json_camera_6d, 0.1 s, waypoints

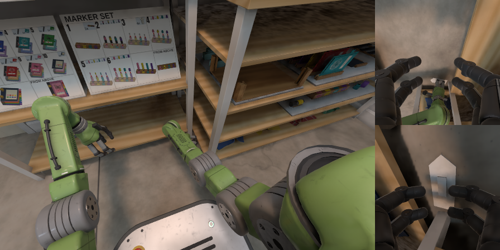R 15 133 961, 38 44 81, -91 31 27, 30, tips 19 -23 131, 18 23 131, -18 23 131, -18 -23 131. L -348 87 651, 21 53 82, -37 -73 57, 50, tips 18 33 147, 18 -33 146, -18 -33 146, -18 33 147. Base. Head -19 50. Camera 876, 0 -64 -77
{"right": {"position": [0.015, 0.133, 0.961], "rotation": [0.133, 0.843, -0.522, -0.913, 0.309, 0.265], "gripper": 0.030, "thumb": [0.019, -0.023, 0.131], "index": [0.018, 0.023, 0.131], "middle": [-0.018, 0.023, 0.131], "ring": [-0.018, -0.023, 0.131]}, "left": {"position": [-0.348, 0.087, 0.651], "rotation": [-0.906, 0.422, -0.038, -0.366, -0.735, 0.571], "gripper": 0.050, "thumb": [0.018, 0.033, 0.147], "index": [0.018, -0.033, 0.146], "middle": [-0.018, -0.033, 0.146], "ring": [-0.018, 0.033, 0.147]}, "base": [0.000, 0.000, 0.000], "head": [-0.329, 0.869]}

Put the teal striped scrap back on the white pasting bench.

{"right": {"position": [0.017, 0.134, 0.967], "rotation": [0.129, 0.843, -0.523, -0.915, 0.304, 0.264], "gripper": 0.030, "thumb": [0.019, -0.023, 0.131], "index": [0.018, 0.023, 0.131], "middle": [-0.018, 0.023, 0.131], "ring": [-0.018, -0.023, 0.131]}, "left": {"position": [-0.348, 0.087, 0.651], "rotation": [-0.905, 0.424, -0.039, -0.369, -0.736, 0.568], "gripper": 0.050, "thumb": [0.018, 0.033, 0.147], "index": [0.018, -0.033, 0.146], "middle": [-0.018, -0.033, 0.146], "ring": [-0.018, 0.033, 0.147]}, "base": [0.000, 0.000, 0.001], "head": [-0.328, 0.869]}
